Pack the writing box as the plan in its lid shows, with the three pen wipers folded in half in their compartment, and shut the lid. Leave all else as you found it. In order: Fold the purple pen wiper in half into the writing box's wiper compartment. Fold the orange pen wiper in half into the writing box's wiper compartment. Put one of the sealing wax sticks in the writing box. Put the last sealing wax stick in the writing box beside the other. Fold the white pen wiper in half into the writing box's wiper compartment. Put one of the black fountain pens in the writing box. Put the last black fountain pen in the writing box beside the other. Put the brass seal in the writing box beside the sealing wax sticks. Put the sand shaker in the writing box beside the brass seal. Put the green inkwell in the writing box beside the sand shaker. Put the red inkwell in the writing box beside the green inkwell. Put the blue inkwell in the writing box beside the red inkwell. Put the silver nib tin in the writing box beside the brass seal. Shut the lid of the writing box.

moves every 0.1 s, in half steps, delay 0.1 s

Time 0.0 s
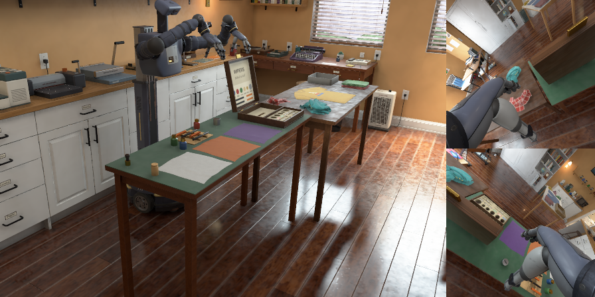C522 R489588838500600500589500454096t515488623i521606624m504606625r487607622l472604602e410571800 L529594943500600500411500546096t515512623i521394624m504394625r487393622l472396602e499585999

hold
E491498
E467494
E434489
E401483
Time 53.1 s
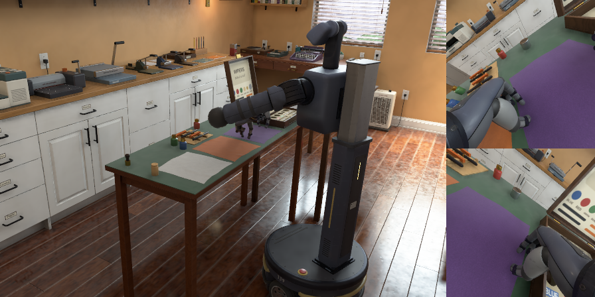C522 R559679800492599492415498552017t515518625i516557626m506543574r490540566l479539559e660621817 L532679753504599511585502448015t515482624i516445626m506457574r490460566l478461560e498631674

Ri501495500 Li501506499
Ri500495499 Lt500496500i500501500
Ri500495499 Lt501489499i501507498m500500499r500500499l501500499
Rt501507499 Lt500494500i500502499m500499500l501500500
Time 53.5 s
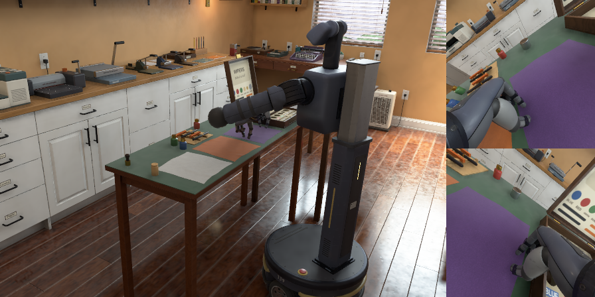C522 R559679800492599492415498552014t515518625i517550625m506543574r490540566l479539559e660621817 L532679753504599511585502448012t515481624i517451625m506457574r490460566l478461560e498631674

Rt501517497i502489495m500500498r500500498l500500499 Lt500493499i500503499m500500501
Rt500506500i500499500m500501500r500500499l500499500 Lt501484497i502511495m500500498r500500498l500500499
Rt501512498i502491496m500500499r500500499l500500499 Lt502473492i504521488m500500497r500500497l500500497
Rt501518495i503484492m500500497r500500497l500500498 Lt500495501i499496502m500500501r500500501l500500501
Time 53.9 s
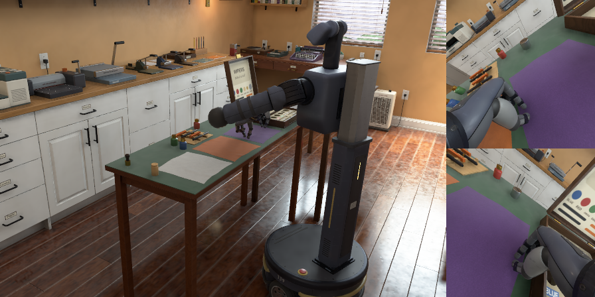C522 R559679800492599492415497552003t515526624i518544623m506544574r490540565l479539559e660621817 L532679753504599511585502448000t515470623i519460621m506456573r490460565l479461559e498631674

Rt503528490i505476485 Lt500500501i499494503m500500502l500500501
Rt503527491i504482488m500500497r500500497l501500497 Lt501489497i501506497m500501500r500499500l501500500
Rt503527490m500500497r500500497 Lt500495500i499496501m500500501r500500501l500500501
Rm500500497r500500497l501501498 Lt500494501i499495502m500500501l500500501
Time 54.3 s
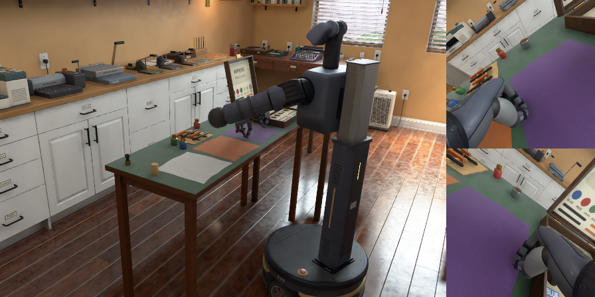C522 R559679800492599492415497552000t514530623i519537620m506544570r490540562l479539556e660621817 L532679753504599511585502448000t515469624i519459622m506457573r490460565l479461559e498631674

Rt504527490m500500497r500500497l500500498 Lr500500501
Rm500500497r500500497l500500498 Lt500495499i499498501
Rm500500497r500501497l500500498 Lt502482494i502511495m500500498r500500498l500500498
Rm500500497l500501498 Lt503471489i505522489m500500497r500500497l501500497
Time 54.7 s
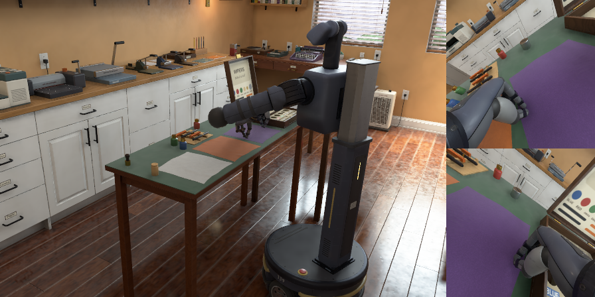C522 R559679799492599492415497552000t514531623i519537620m506544566r491540558l479540553e660622817 L532679753504599511585502448000t515466625i517453624m506457575r490460566l479461560e498631674

Rm500501498r499501499 Lt504467485i506526484m500500497r500500497
Rm500501498r499501499l500501499 Li505524485m500500497r500500497l501499497
Rm500501499r499501499l500501499 Lm500500497r500500497
Rr500502499 Lm500500497r500500497l500500498
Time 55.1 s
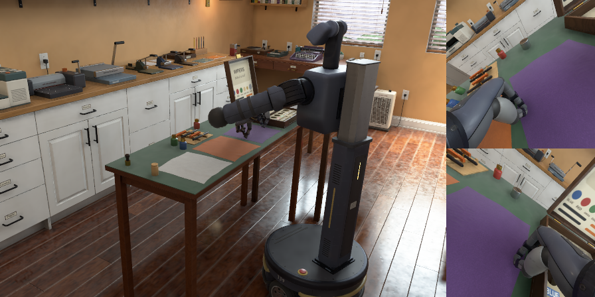C522 R559679799492599492415497552000t514531623i519538620m506545563r490542556l478541551e660622817 L532679753504599511585502448000t513464624i518457623m506456569r490460561l479460555e498631674

Lt505468486m500500497r500500497l500500498
Lm500500497l500500498
Lm500500497r500499497l500499498
Lt506468486m500500497l500499498
Lt506468486m500500497l500499498
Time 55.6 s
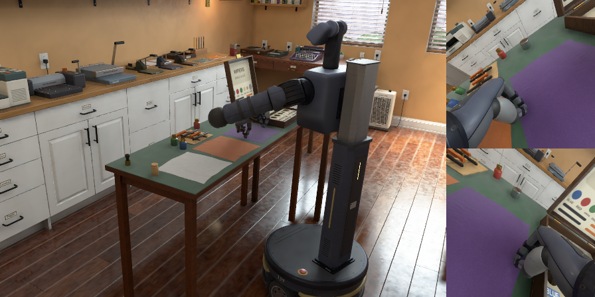C522 R559679799492599492415497552000t514531623i519538620m506545563r490543556l478542551e660622817 L532679753504599511585502448000t512463624i518457623m506456566r490460558l479459553e498631674

Lm500499498r500499499
Ll500499499
Lm500499499r499499499
Lr499499499
Lr500498499
hold
Lr500499500
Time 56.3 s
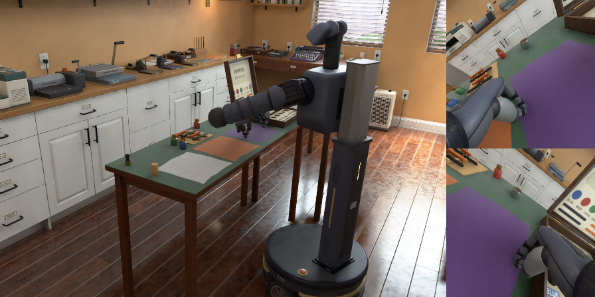C522 R559679799492599492415497552000t514531623i519538620m506545563r490543556l478542551e660622817 L532679753504599511585502448000t512462624i518456623m506455562r490457556l478458551e498631674

hold
hold
hold
Li505525485
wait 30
R500500503 L497502500
R500498503 L497498500
R499490502t505526490 L497492500
R498482499 L498484499
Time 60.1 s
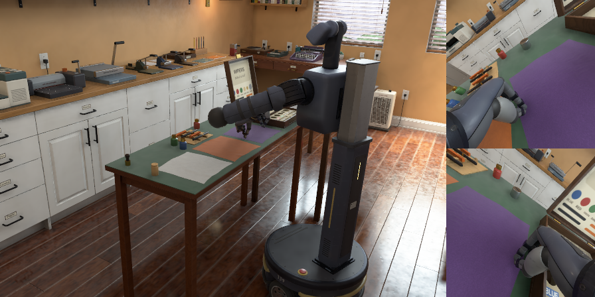C522 R559678800492599492415498553000t512532623i519538621m506545563r490543556l478542551e661621817 L532678753504599510585502448000t510461624i518457623m506455562r490457556l478458551e498630674

R500478500 L501478498500500503500
R500476500 L503476500
R500474500 L502476501
R500476500t505522492i503488492m500501499r500501499l500501499 L499478502t506500500i499494503m500499498r500499498l500499499
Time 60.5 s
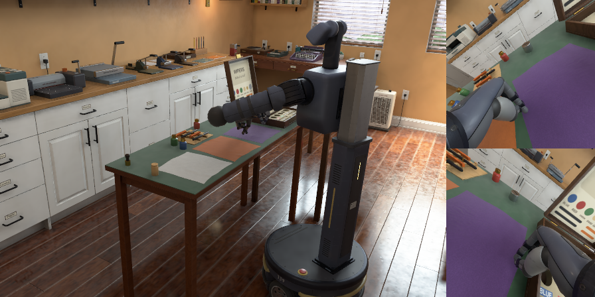C522 R559673800492599492415497552000t512532623i519538621m506545563r490543556l478542551e661619817 L532673753503599511585503448000t509449619i520466618m506455562r490457556l478458551e497629675

R500478500t504513496i501496497m500501497r500501498l500501498 L500480500t506503501i499491504m500499497l500499498
R500482500t503504499i500504501e499482504 L500482500t505508504i498487505m500499499l500500499
R500486500t502498501i500508503m500500499l500501500e497486503 L500486500i499489504m500501503r500501502l501502502
R500492500m500499503r500499502l501499502 L500492500t505506503i500490505m500502505r500502504l501502504
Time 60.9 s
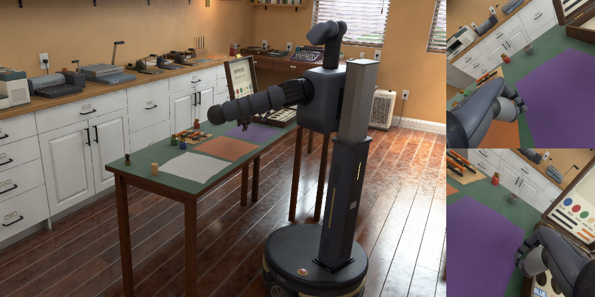C522 R559670800492599493415497552000t513532623i519544623m506546560r490544554l478543549e661616818 L532670753503599511585503448000t508452621i519462620m506454561r490456555l478458550e497628676

Rt501503501i499508503m500498514r500496512l501496511 L500496500m500502505r500502504
Lt505506502m500501504r500501503l501501503
Ri499503501 L500500500500498500500t504508503i500490504m500500503r500501503
Rt500504500 Lm500500504r500501503l500501503
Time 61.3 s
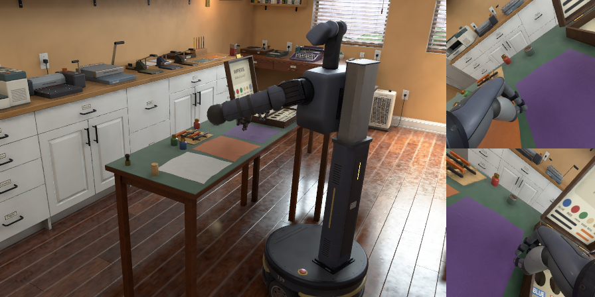C522 R559669800492599493415497552000t514535624i518552625m506544573r490540566l479539560e661616818 L532669753503599511586503448000t508453621i519459622m506456567r490459560l479460554e497627676

Rt500504500 Lt504506502i501491503r500501503
Ri500499500 Lt504505502m500500503l500500502
Rt501503500
Rt501504500 Lt503504501i501494502
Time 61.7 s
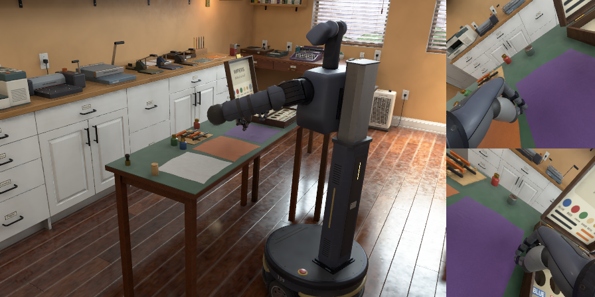C522 R559669800492599493415497552000t514539624i517552626m506544574r490540566l479539560e661616818 L532669753503599511586503449000t509455622i520457623m506456571r490460563l478460557e497628676

Rt501504500
Rt501503499i500495498
Rt501508497i501489496m500500497r500500497l501500497 Lt502503501i501495502m500500499r500500499l500500499
Rt501504498i501494498 Li502494502m500500498
Rt501504499i501495499m500500497r500500497 Lt501505502i502492503m500501500
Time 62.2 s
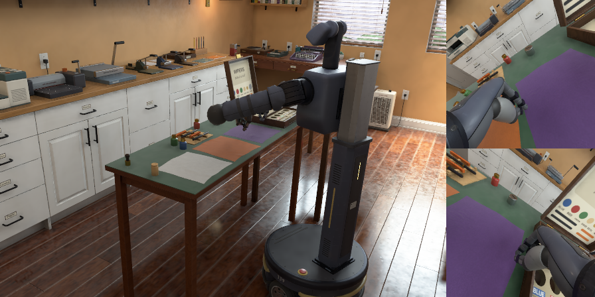C522 R559669800492599492415497552000t515540624i517550625m506544572r490540564l479539558e661616818 L532669753503599511586503449000t509455621i520458623m506456571r490460562l478460556e497628676

Rm500500497r500501498l500501498 Lt501519505i502477506m499500515r500501505l501501502
Rm500500497r500501498 Lt500532505i502455505m498485540r499499531l503505516
Ri500498499 Lt502544501i503447500m498453551r497468556l500490543
Rt500504499i500499500m500500501r500501500 Lt503537498i501462497m499444536r496438550l494455548
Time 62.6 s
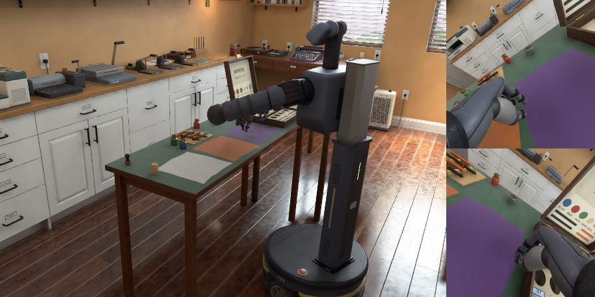C522 R559669800492599492415497552000t515538625i517549625m506544568r490541561l479540556e661616818 L532669753503599511586503449026t509480627i523426629m505450601r490462584l481465568e497628676

Ri500501500m500500503r500500502l500500501 Lt504524496m500459513r499442525l491433526
Rl500500502 Lt502512497i499490497l495454504
Ri500499500m500500502 Lt501505499m500490499r501486498l498477493
Rt501503499i500501500r500500501 Lt501502500i499497499l500491496
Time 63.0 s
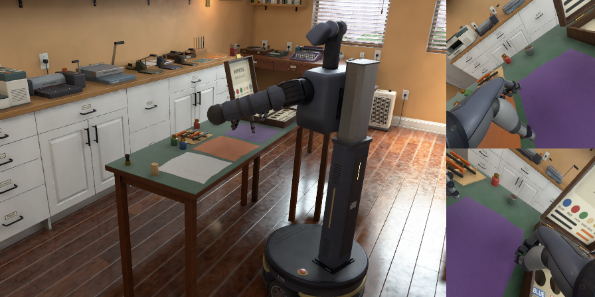C522 R559669800492599492415497552000t514538625i517550625m506544571r490541563l479540557e661616818 L532669753503599511586503449096t513512623i523396625m504400626r488399623l472403606e497628676

Rt501504499i500499500m500500501
Rt501505499 Lt501500500i499500500l500498499
Rt500496501i500507502m500499507
Rt500480503i500522503m499505526 Lt501500500i499500500
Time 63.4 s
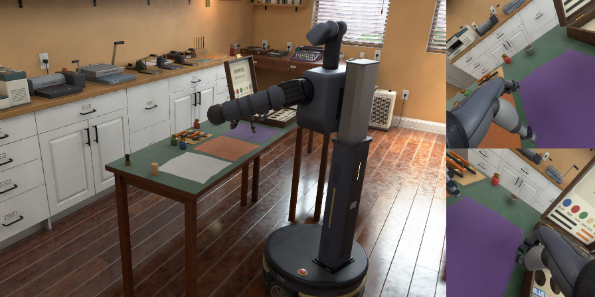C522 R559669800492599492415497552000t515540624i517552626m506544572r490541564l479540558e661616818 L532669753503599511586503449096t514513623i522394624m504394625r488394622l472396603e497628676

Rt500461502i504545501m499528546r500500501l500499501 Li499500500
Rt501456498i506544497m498551542r500500502
Rt501467495i506529496m501549523l500500501
Rt500483496i503513497m502534506l500500501
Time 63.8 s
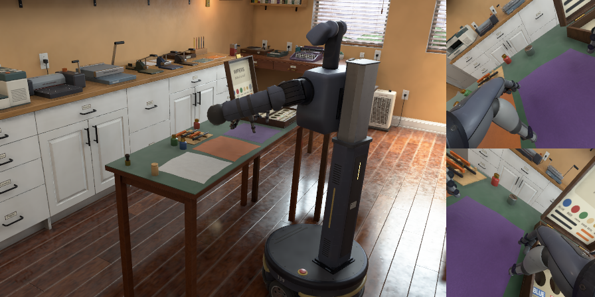C522 R559669800492599492415497552075t515498626i521596627m504581624r490540565l478539559e661616818 L532669753503599511586503449096t515512623i521394624m504394625r488394622l472396602e497628676

Ri501508497m502517500
Ri501506498
hold
Rt500501500i501502499m500500501 Lt500499500i500501500m500501500r500501500l500501500
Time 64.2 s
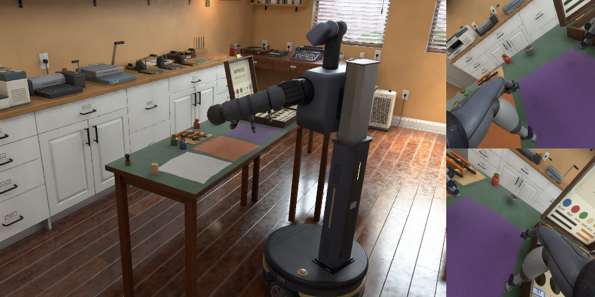C522 R559669800492599492415497552096t515487623i523603625m506605625r490541566l478539559e661616818 L532669753503599511586503449096t515512623i521394624m504394625r488394622l472396602e497628676

Rm500499500
R500502500501498498500t500504501i500498500m500496500 L500502500497502500500t500496501i500504501m500504500r500504500l500503502
R498504499t500508502m500498500 L502504501l500501501
R498506499501496498500t500505501i500504499 L500506503497504500500t500492501i500507501m500505500r500505500l500502501
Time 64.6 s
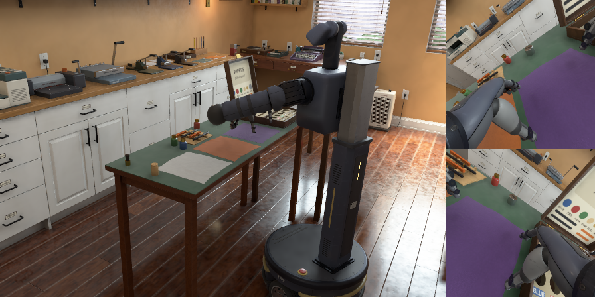C522 R559669800493600493414498552095t515490623i524599627m506603625r490541566l478539559e660616818 L532669753503600509585503448096t515510623i521397625m504397625r488397622l472397603e497628676

R498508499501496498500t500505501i500502499m500495500 L499508502497504500500t500494501m500505500r500505500l500503501
R497508497501496498500t500504500i500495499m500489500 L499508502497504500500t500493500i500505500m500505500r499505500l500505502
R497508497503496497500t500504500i500491500 L499508504497504500500t500495500i500504500m500505500r499505500l500505502
R498510499503496497500t500509500i500491499m500493500 L499508504497504500500t500495500i500504500m500510500r500510500l500505502
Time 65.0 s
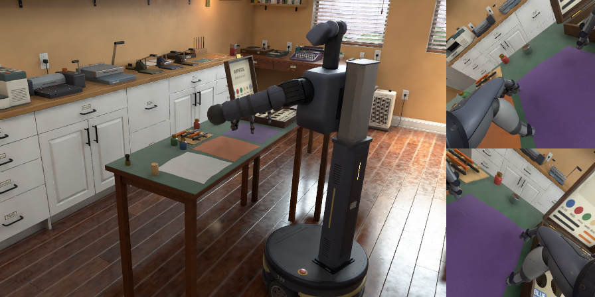C522 R559671800494600494413498549082t515498625i523595626m506595625r490541566l478539559e659617818 L532671754503600507584502445082t515501624i521405626m504403625r487403622l473406607e497628676

R498510499t500504500i500497500m500495500 L500508503497504500500t500494500i500504500m500505500r500505500l499503501
R500508497500496497500t500508500i500497500m500495500 L500508503497504500500t500494500i500509500m500505500r500505500l499504501
R500506497501496496500t500503500i500496500m500495500 L500508503497504500500t500495500i500504500m500505500r500505500l499503500
R498506499t500503500i500497500m500495500 L500506503t500495500i500504500l499500499
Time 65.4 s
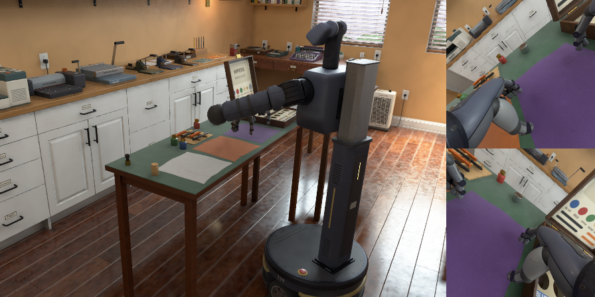C522 R559673799497600494412500547068t515505625i523589626m506588625r490541566l478539559e658617818 L532673754503600505582501443068t515495624i521413626m504410625r487411622l473415610e497628677

R498504499503498500500t500503500i500496500m500495500 L500504503498502499500t500495500i500504500m500505500r500505500
R500502500i500496500 Lm500504500l499497498
Rt500503500 L500500500t500496500i500501500m500501500l499498498
R500500500t500501500i500500499m500499500 Lt500499500i500501500m500501500l499497498
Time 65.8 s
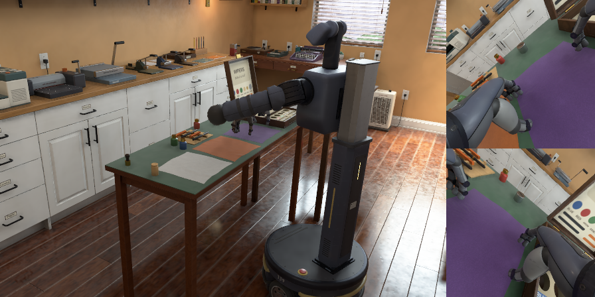C522 R558674799498600496411500546059t515509625i523584626m506583625r490541566l478539559e658617818 L532674755503600504581500442058t515489624i521417626m504417625r487416622l473417611e497628677

Rt500508499i500497499m500495499r500500499l501500499
Rt500499500i501500500m500499500r499500500l501500500 Ll500499499
Rt500501500i500500501m500501500r500500501 Li500501500
Rt500498500
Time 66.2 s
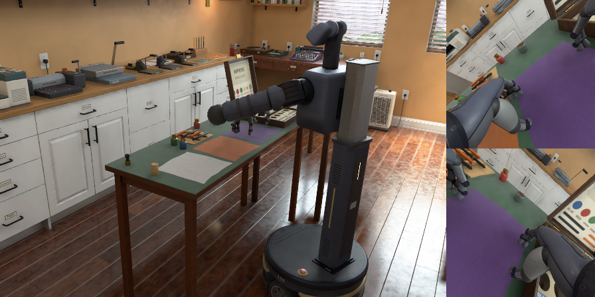C522 R558674799498600496411500546056t515511625i524583626m506581625r490541566l479539559e658617818 L532674755503600504581500442056t515489624i521417626m504417625r487417622l472415609e497628677

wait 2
R500502500 L500502500
R500504500 L500504500
R500508500 L500508500499500502500e499498502
R500512500 L500512500e500498503
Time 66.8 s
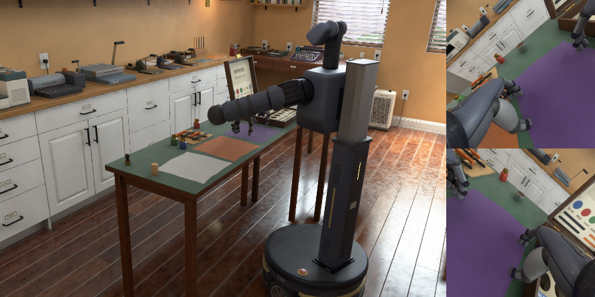C522 R558675799498600496411500546056t515511624i523583626m506582625r490541566l479539559e658618818 L532675755503600504581500442056t515489624i521418626m504417625r487417622l472415609e497628677

R500516500501500498500 L500514500
R501516498 L500516500
R500516497 L500516500499500502500
R500514500 L500514500
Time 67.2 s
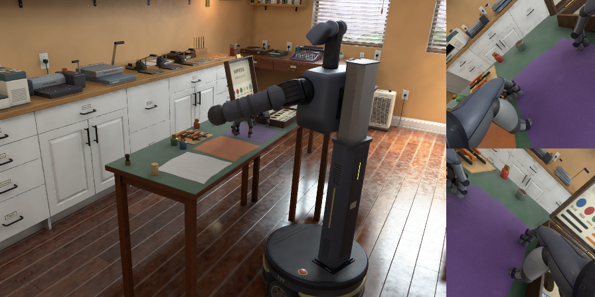C522 R558678799498600496411500546056t515511624i523583626m506582625r490541566l479539559e657619817 L531678755502600503581500442056t515489624i521418626m504417625r487417622l472415609e498629677

R500510500 L502510501
L503506500
hold
Lm500501501
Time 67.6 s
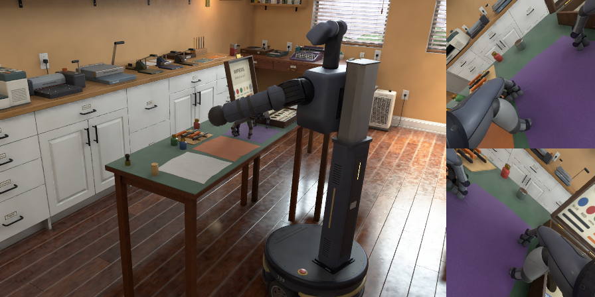C522 R558679799498600497411500546056t515511624i523583626m506582625r490541566l479539559e657620817 L532679755501600503581501442056t515488624i521418626m504417625r487417622l472415609e498630677

R500504500m500501501
hold
Rt500505500i500497500m500497501 Lt500496500i500504500m500504500r500504500l500506500
Rt500512500i500489499m500488500 Lt500488500i500512500m500512500r500512500l500513500
Rt500512500i500489499 Li500512500r500512500l500513500
R503506500500502497500t500511500i500488500m500500499 Lt500489500i500511500m500499500r500511500l500506500
Rt501504499i500497500m500497499r500500499 L501506498t500497500r500505500l500504500
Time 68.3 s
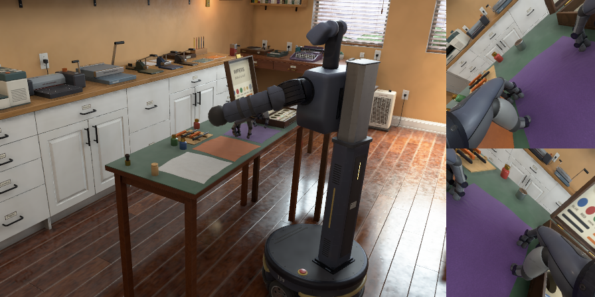C522 R558679799498600497411499546037t515522624i523572625m507575626r490541566l479539559e657620817 L531679755501600503581501442038t515479624i521429626m504422626r487428622l472428609e498630677

Rt501515496i499493498m499489497r500500497l500500498 Lt500497500r500503500
Rt503525492i499489497m499482496l500500497 Lt500497500
Rt502524492i499488497m499485496r500500497 Lt501500500i500502499m500501500
Rt502516494i499490497m500489497r499500497l501501497 Lt501489498i500508498m500504500r500501500
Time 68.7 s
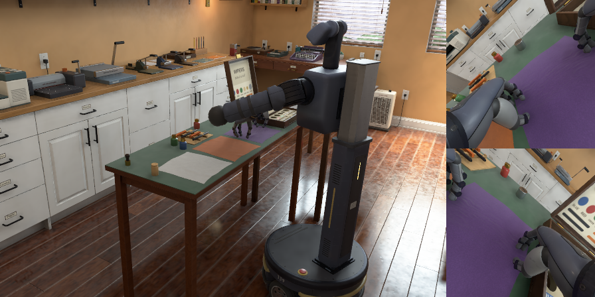C522 R559679799499600497411500546005t517542619i523561623m506563622r491541564l479539557e657620817 L532679755502600503581500442035t515476624i521433626m504420625r487432622l472431609e498630677

Rt498482507i501507503m501506504r499500503l500500503 Lt502478493i500513496m500507499
Rr500500502l500500502 Lt503471490i499515496m500509499
Rt498482506i501508503r500500502 Li499511496m500509498r500502500l500502500
Rt499491502i501507502m500505502r500500501l500500501 Lt501491497i500506498m500508499r500503500l500503500
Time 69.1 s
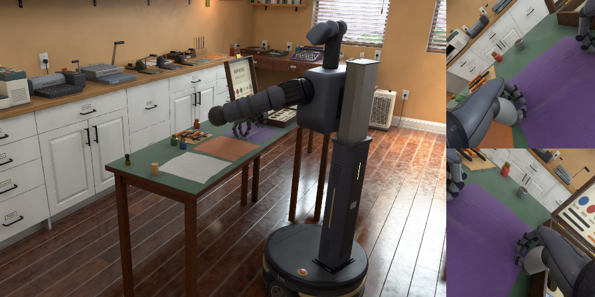C522 R558679799499600497411500546015t516533623i523563625m506564624r490540565l479539558e657620817 L531679755501600503581501442004t516455618i520446623m504425624r487433622l472431609e498630677

R500500500t499493501i501505501 L500500500500500500500t499518506i501488502m500502501r500499500l501500500
Ri501505501m500504502r500500501 Li501488503m500502502r500498500
Rt500495500i501504500 Lt499516505m500503502l500498500
Rm500503501 Lm500504501
